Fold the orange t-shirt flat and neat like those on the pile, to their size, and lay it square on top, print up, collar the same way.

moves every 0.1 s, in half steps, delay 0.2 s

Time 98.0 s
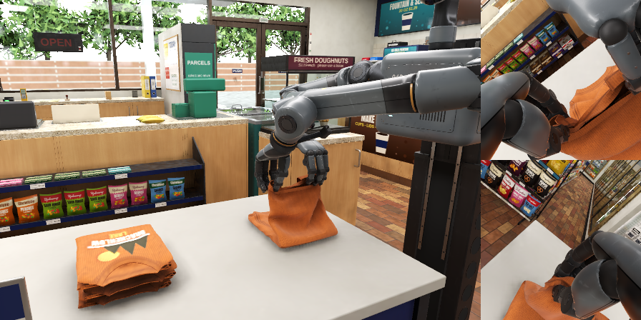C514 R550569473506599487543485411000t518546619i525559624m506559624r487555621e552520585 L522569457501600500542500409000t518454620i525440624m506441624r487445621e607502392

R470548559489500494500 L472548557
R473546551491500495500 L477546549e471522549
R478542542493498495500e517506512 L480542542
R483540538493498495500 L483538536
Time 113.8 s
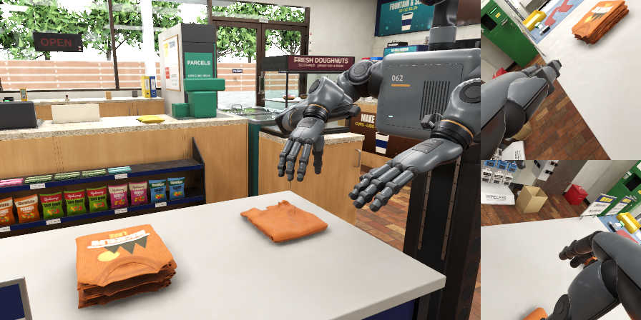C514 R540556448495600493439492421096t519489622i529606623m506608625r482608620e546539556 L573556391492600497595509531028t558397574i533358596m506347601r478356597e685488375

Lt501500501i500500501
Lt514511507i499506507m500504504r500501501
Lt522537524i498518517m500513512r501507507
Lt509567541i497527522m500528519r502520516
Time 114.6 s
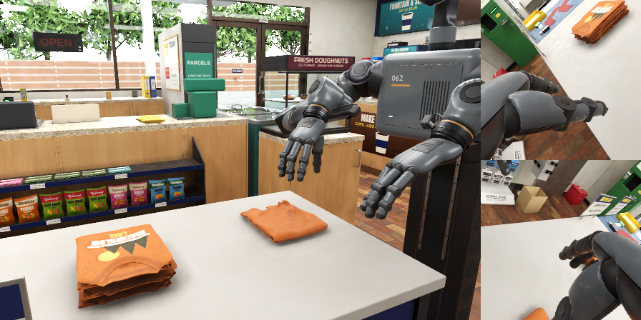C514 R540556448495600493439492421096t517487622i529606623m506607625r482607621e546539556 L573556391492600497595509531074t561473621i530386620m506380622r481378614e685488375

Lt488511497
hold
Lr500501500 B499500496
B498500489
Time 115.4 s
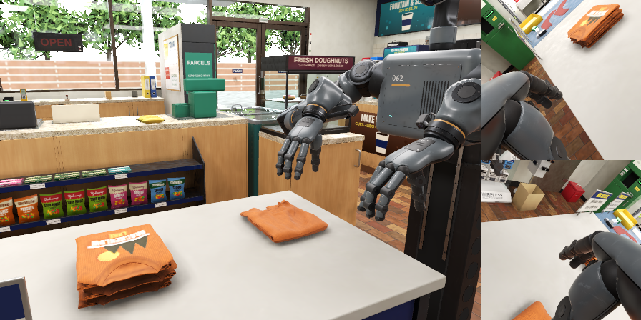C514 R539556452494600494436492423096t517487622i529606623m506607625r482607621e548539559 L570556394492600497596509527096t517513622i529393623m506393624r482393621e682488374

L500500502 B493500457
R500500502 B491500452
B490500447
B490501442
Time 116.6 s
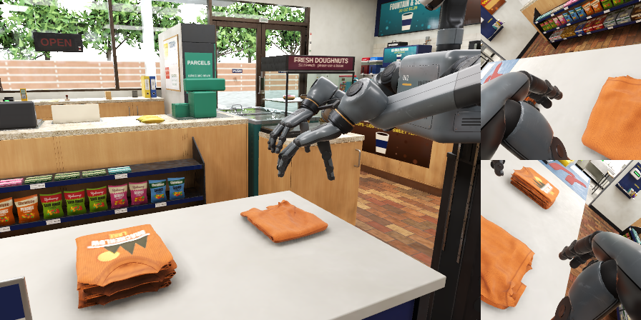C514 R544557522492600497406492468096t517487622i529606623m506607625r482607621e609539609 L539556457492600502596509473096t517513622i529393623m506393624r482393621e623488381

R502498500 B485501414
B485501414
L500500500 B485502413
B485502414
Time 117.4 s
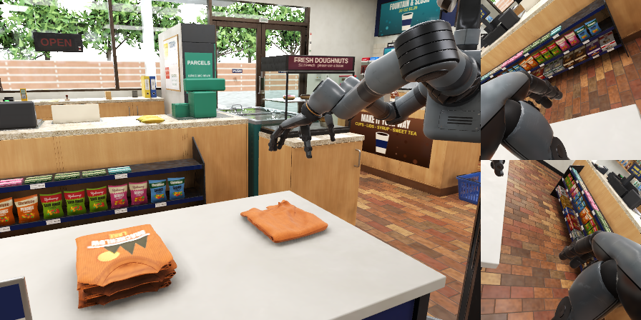C514 R578556573492600501402492516096t517487622i529606623m506607625r482607621e671539620 L543556517494600506572509432096t517513622i529393623m506393624r482393621e584488408

B487502426
B488501430
B489501433
B489501437
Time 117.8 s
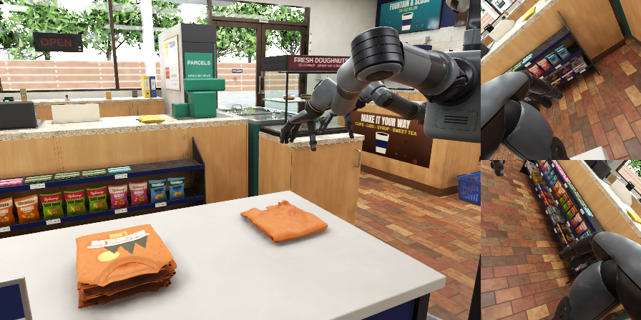C514 R602556590492600503408492538096t517487622i529606623m506607625r482607621e705539614 L556556544495600507555509417096t517513622i529393623m506393624r482393621e570488429

B490501441
L500500498 B491501447
R498500498 B492501452
B492501457
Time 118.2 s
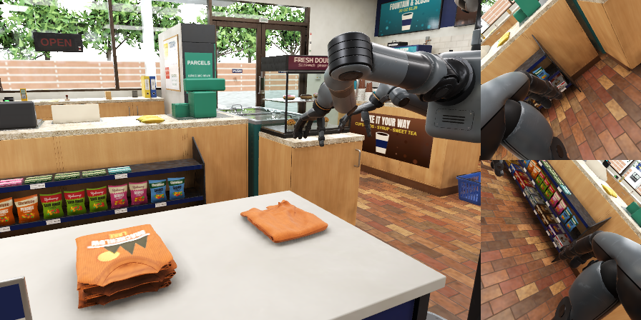C514 R623556600493600505417492555096t517487622i529606623m506607625r482607621e730539604 L570556563496600508538509408096t517513622i529393623m506393624r482393621e562488448

L498500500 B493501463
B495501470
B496501476
L498500500 B497501482
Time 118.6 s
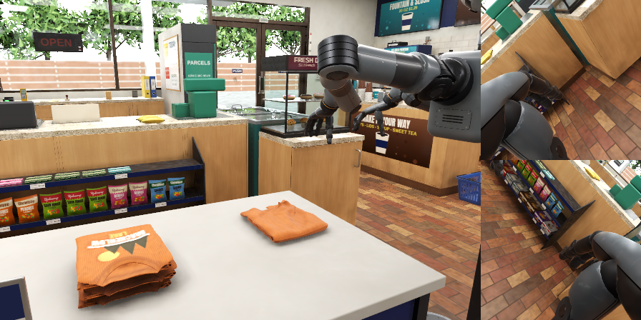C514 R640556604494600506425491565096t517487622i529606623m506607625r482607621e748539592 L582556574497600508526509404096t517513622i529393623m506393624r482393621e559488464

R498500500 L498500498 B498501488
L498500498
B504501498
B511501500
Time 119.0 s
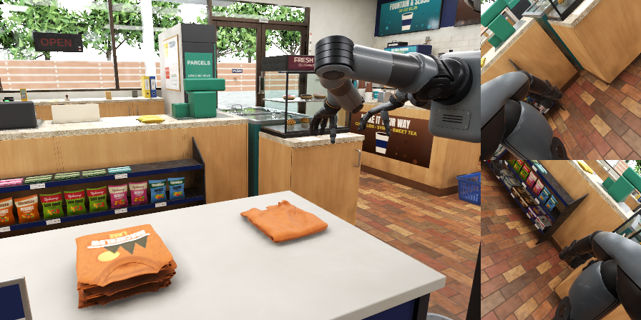C514 R644556605494600506427491568096t517487622i529606623m506607625r482607621e752539589 L585556577498600508522509403096t517513622i529393623m506393624r482393621e558488467

B519501498
B526501496
B533500493
B541500492
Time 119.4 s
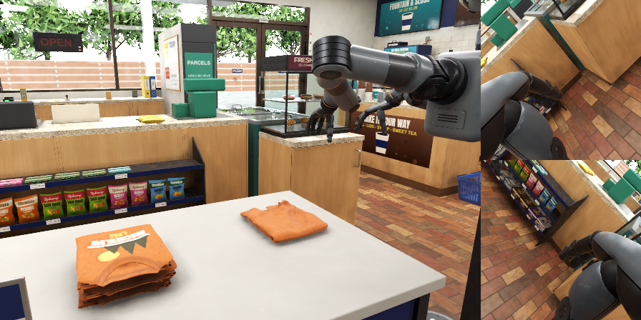C514 R640556609494600506426491567096t517487622i529606623m506607625r482607621e749539594 L581556581498600509523509403096t517513622i529393623m506393624r482393621e557488470

B548500493
B553500494
B558499494
B562499494
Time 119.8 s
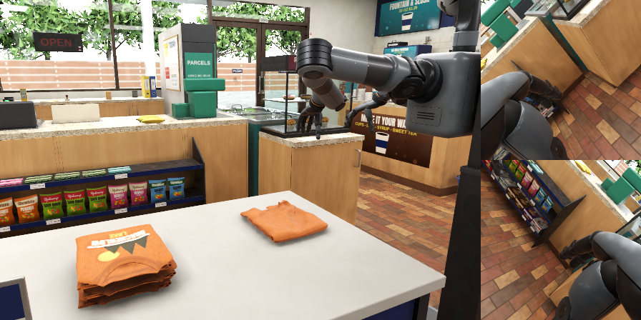C514 R633556626494600506426491567096t517487622i529606623m506607625r482607621e741539609 L573556597498600509523509403096t517513622i529393623m506393624r482393621e549488485

B566499495
B569499497
B571499497
B571499498
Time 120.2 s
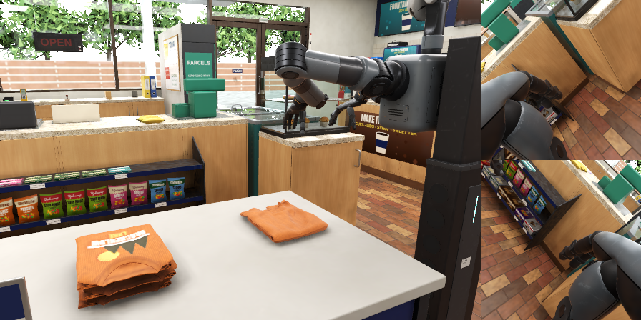C514 R621556651494600506427491567096t517487622i529606623m506607625r482607621e730539633 L562556623498600508523509403096t517513622i529393623m506393624r482393621e538488510

B571499498
B570499499
B569499500
B566499501
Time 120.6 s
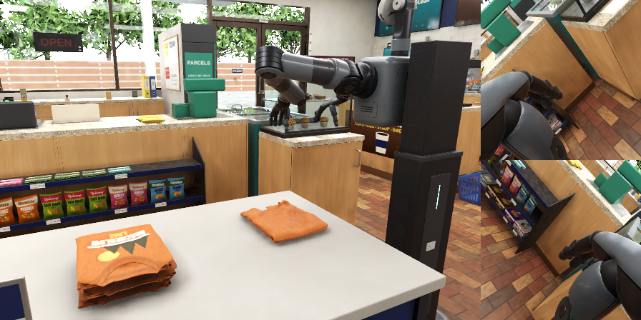C514 R607556683494600506427492568096t517487622i529606623m506607625r482607621e714539667 L547556655498600508522509403096t517513622i529393623m506393624r482393621e521488545

B562499502
B558499502
B553499502
B547499502
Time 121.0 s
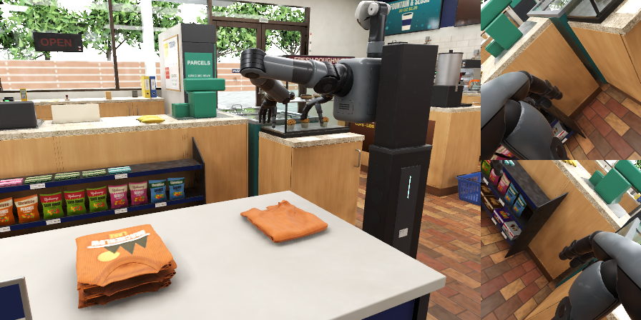C514 R596557705494600506427492568096t517487622i529606623m506607625r482607621e705539686 L537557677498600508522508403096t517513622i529393623m506393624r482393621e512488564

B540499503
B533499503
B525499503
B517499503
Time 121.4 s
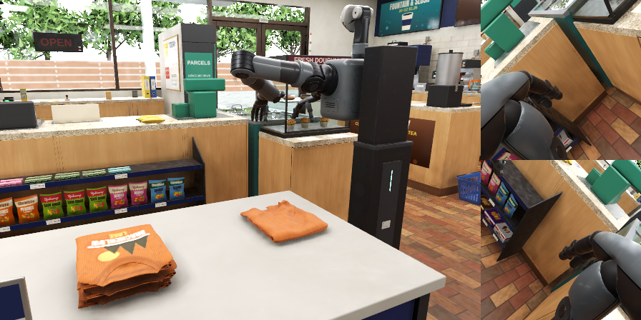C514 R587557724494600506427492568096t517487622i529606623m506607625r482607621e695539708 L528557696498600508522508403096t517513622i529393623m506393624r482393621e502488586

B510499502
B504499502
B504499505
B508499511
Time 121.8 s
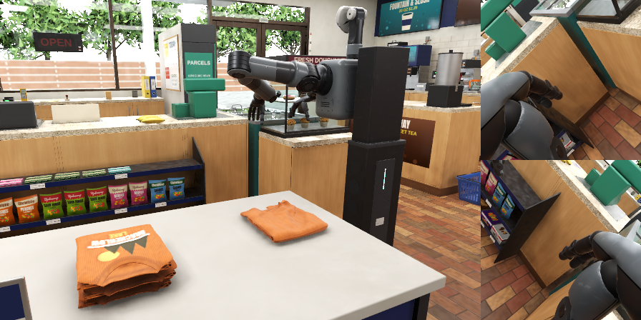C514 R584557728494600506426492567096t517487622i529606623m506607625r482607621e692539713 L525557700498600508523508403096t517513622i529393623m506393624r482393621e500488590

B513499519
B518500528
R496502503 L496502501 B523500536
R496500499 B527500543
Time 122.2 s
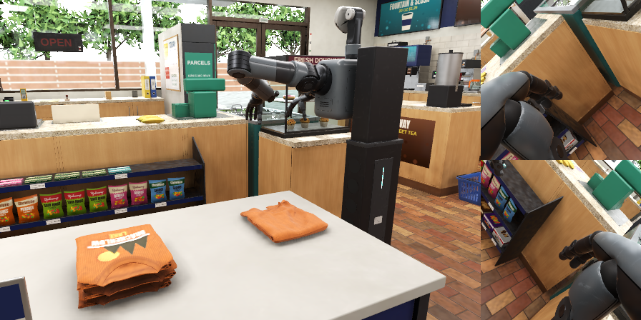C514 R579556730493600506424491565096t517487622i529606623m506607625r482607621e688539717 L521556700497600508526509404096t517513622i529393623m506393624r482393621e499488589

B531501550
B535502558
L498502500 B539502564
R496502499500498500500 B543503567
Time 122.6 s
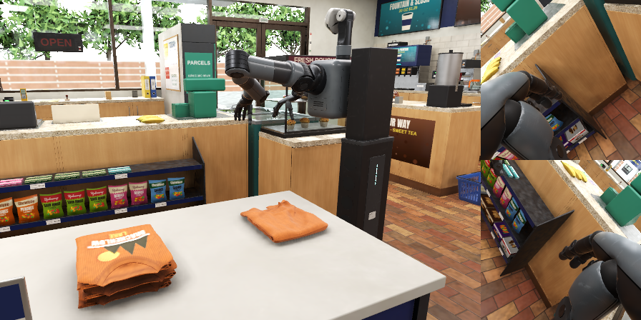C514 R560556734493600505417491555096t517487622i529606623m506607625r482607621e671539733 L505556697496600508538509408096t517513622i529393623m506393624r482393621e497488585

B546503572
R498500500 B549504576
L498500498 B551504578
B553505581
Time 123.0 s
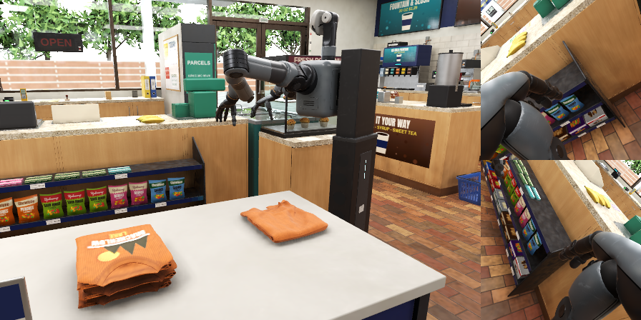C514 R528557735492600503408491537096t517487622i529606623m506607625r482607621e639539755 L482556688495600507555509417096t517513622i529393623m506393624r482393621e496488577

B555505583
B557506584
B558506584
B559506584
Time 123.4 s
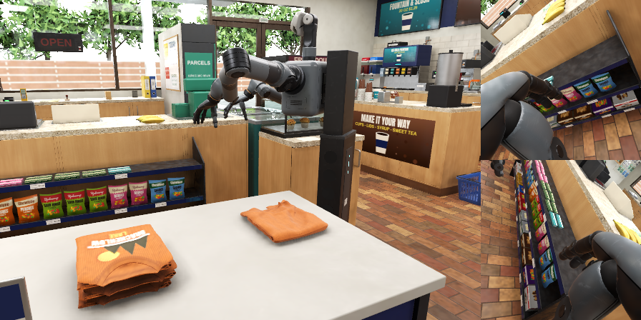C514 R489556727491600501401491514096t517487622i529606623m506607625r482607621e593539773 L456556670493600506573509432096t517513622i529393623m506393624r482393621e497487566

B559506583
B559506583
B558506582
B557505579
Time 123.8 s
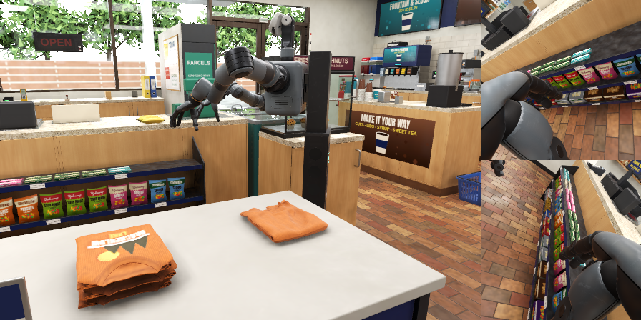C514 R451556708492600499401491488096t517487622i529606623m506607625r482607621e540539780 L433556645492600504588509454096t517513622i529393623m506393624r482393621e499487555

B556505577
B555505576
B552505574
B550504570
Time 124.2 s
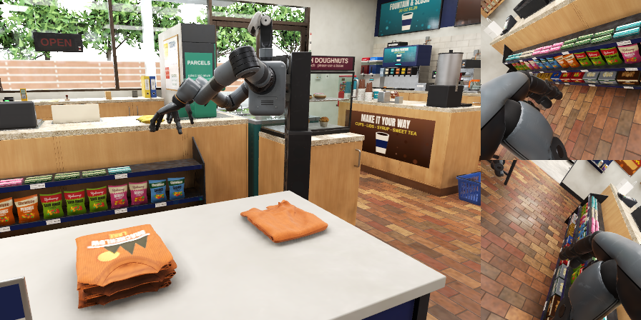C514 R419556683492600497407491464096t517487622i529606623m506607625r482607621e487539774 L418556617492600502597509477096t517513622i529393623m506393624r482393621e504487546

B547504566
B544504562
B541503557
B537503549
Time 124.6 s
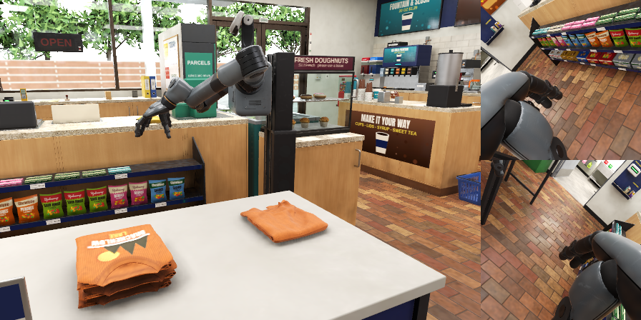C514 R398557654493600495417492445096t517487622i529606623m506607625r482607621e444539757 L411557590491600500600509498096t517513622i529393623m506393624r482393621e510487539

L500498502 B533503544
R502498502 B529502538
B525502529
B520501523
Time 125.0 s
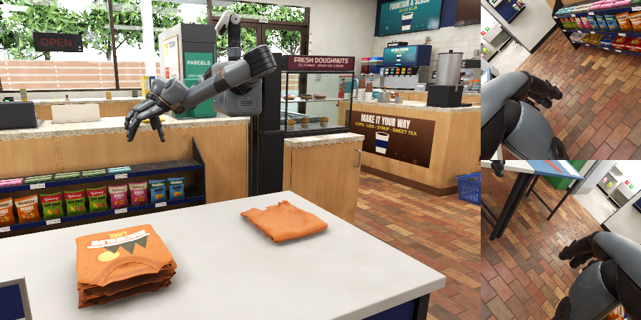C514 R386556627494600494428492431096t517487622i529606623m506607625r482607621e408539734 L410556567492600498598509516096t517513622i529393623m506393624r482393621e518488534

R501500504 B516501518
R501500504500502500500 L501500504 B511501512
B506501507
B504501502
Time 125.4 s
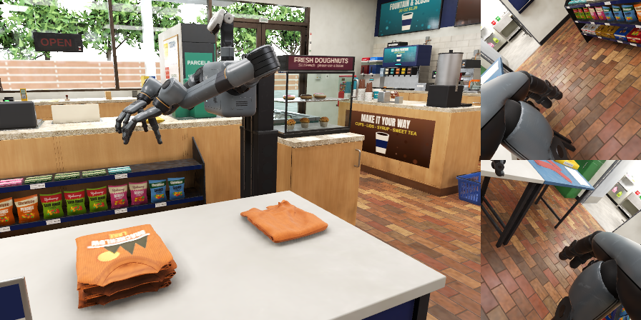C514 R381557617494600494433492427096t517487622i529606623m506607625r482607621e397539725 L409557558492600498597509522096t517513622i529393623m506393624r482393621e519488532

B510501501
L500498500 B522501501
B537501497
B549500491
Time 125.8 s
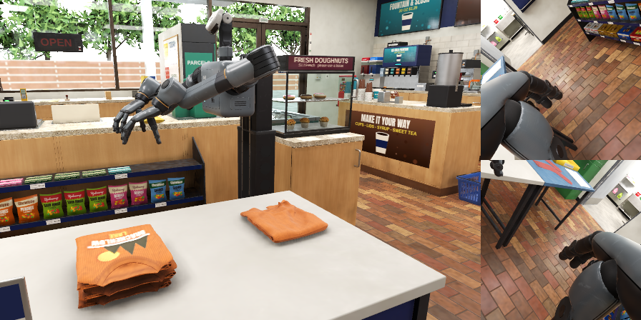C514 R379556614494600493434491426096t517487622i529606623m506607625r482607621e391539721 L408556555491600497597509524096t517513622i529393623m506393624r482393621e517488530

B556499488
B560499489
B560499490
B556498491
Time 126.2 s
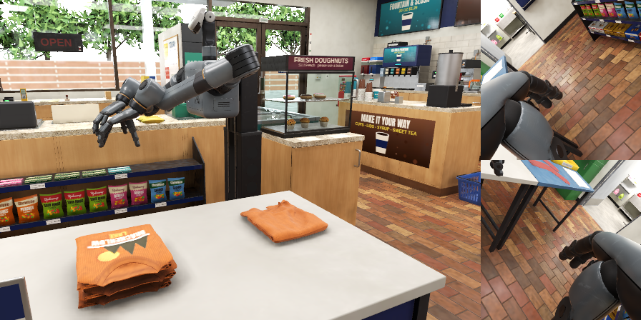C514 R360557604494600494433492426096t517487622i529606623m506607625r482607621e376539714 L388557545492600498597509524096t517513622i529393623m506393624r482393621e502488523

B548498492
B536498495
B523498497
hold
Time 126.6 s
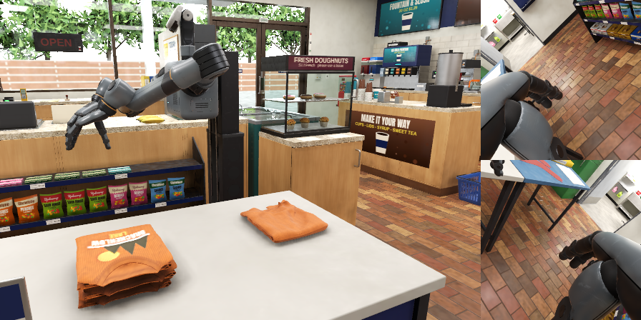C514 R338557595495600494433492427096t517487622i529606623m506607625r482607621e356539704 L366557536492600498597508523096t517513622i529393623m506393624r482393621e479488512

hold
hold
hold
hold
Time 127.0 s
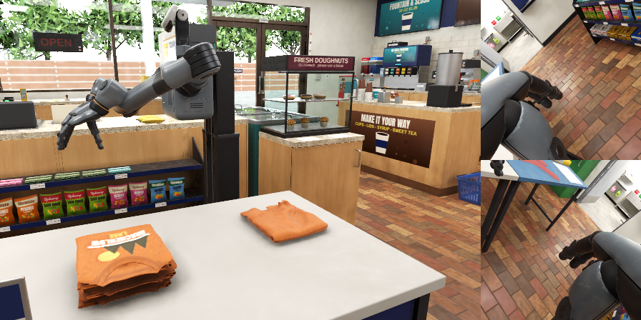C514 R335556595494600494432492427096t517487622i529606623m506607625r482607621e351539703 L363556536492600498597509522096t517513622i529393623m506393624r482393621e472488509

hold
hold
hold
hold
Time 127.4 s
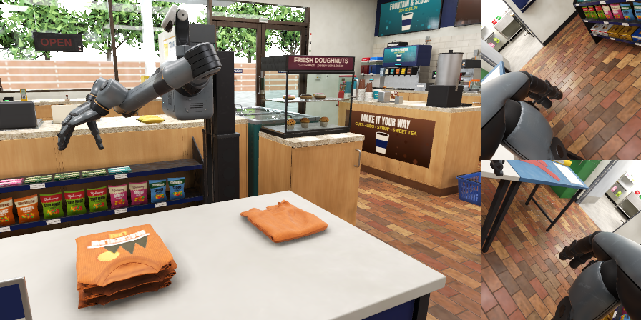C514 R335557595494600494432492427096t517487622i529606623m506607625r482607621e351539703 L363557536492600498597509522096t517513622i529393623m506393624r482393621e473488509

hold
B500500500
hold
hold
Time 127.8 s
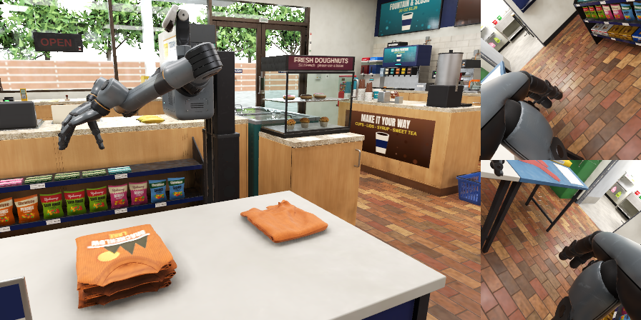C514 R335556595494600494432492427096t517487622i529606623m506607625r482607621e351539702 L363556536492600498597509522096t517513622i529393623m506393624r482393621e473488510

hold
hold
hold
hold
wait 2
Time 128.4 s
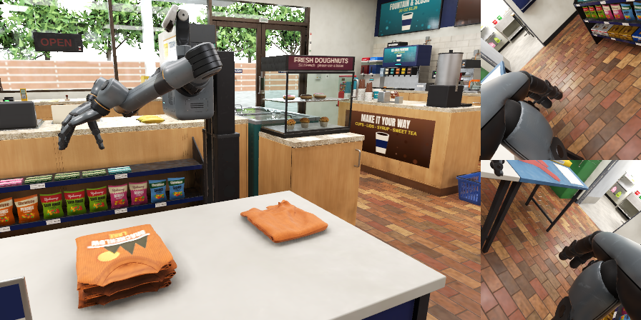C514 R336556595494600494432492427096t517487622i529606623m506607625r482607621e351539702 L363556536492600498597509522096t517513622i529393623m506393624r482393621e473488510

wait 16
B507500500
B519500500
B527500501
B525500503
B514500503
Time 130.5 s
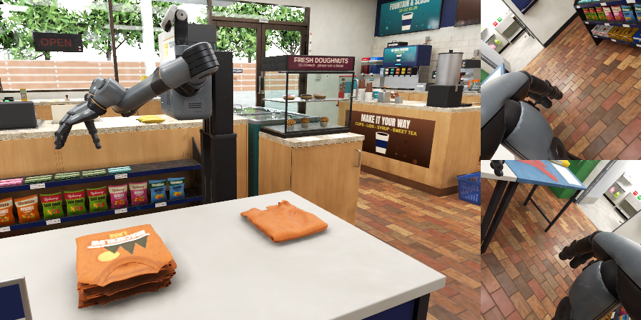C514 R332556594494600494432491427096t517487622i529606623m506607625r482607621e348539701 L359556534491600498597509522096t517513622i529393623m506393624r482393621e469488508

B504500506
B502500509
B504500515
B507500522
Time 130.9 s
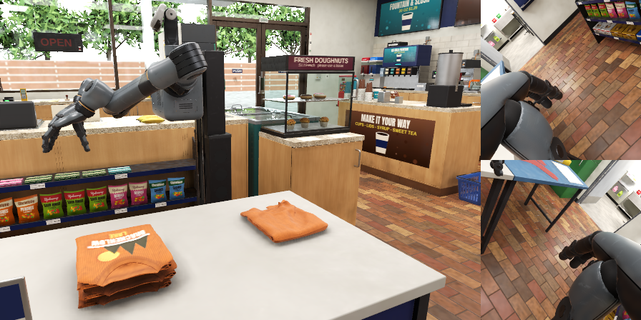C514 R326557589495600494433492426096t517487622i529606623m506607625r482607621e341539697 L354557530492600498597508523096t517513622i529393623m506393624r482393621e464488505

B510500530
L497504496 B513501537
R504498499 B514501544
B516501549
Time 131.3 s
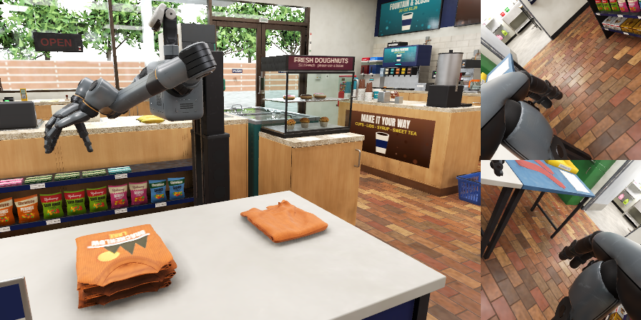C514 R326557578495600493439492421096t517487622i529606623m506607625r482607621e332539686 L359557521492600497595508531096t517513622i529393623m506393624r482393621e472488506

B517501554
L498500498 B519501560
R498502498 B521502565
L502500498 B523502570
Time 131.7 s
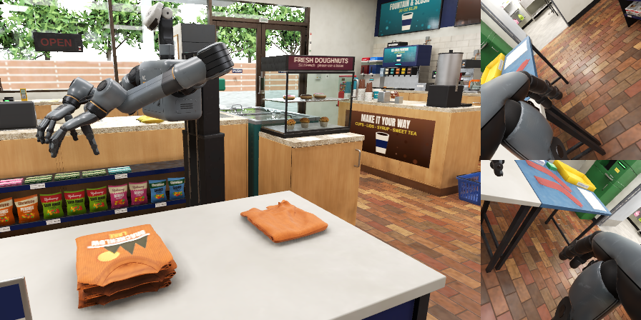C514 R330556560496600493451492413096t517487622i529606623m506607625r482607621e322539671 L371556509492600496589509544096t517513622i529393623m506393624r482393621e481488508

B524502573
B525502576
B526502579
B527502582
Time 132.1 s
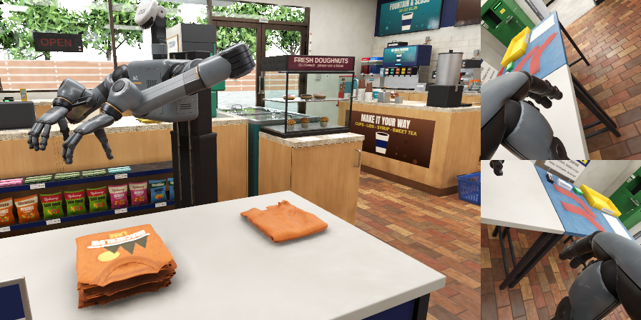C514 R339557533497600492470492405096t517487622i529606623m506607625r482607621e309539641 L390556491493600494578509561096t517513622i529393623m506393624r482393621e498487514

R502500498 B527503584
L502500500 B528503586
B528503585
B528503583
